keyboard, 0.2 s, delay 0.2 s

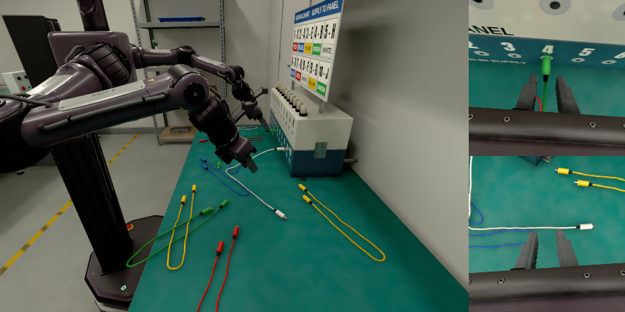R 34 309 538, 45 82 35, 61 0 -79, 24. L 146 373 1024, 58 82 0, -1 0 -100, 24. Base. Camera 449, -1 46 89, 100 2 0

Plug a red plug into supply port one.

L> a26 r5 w1 e15 j1
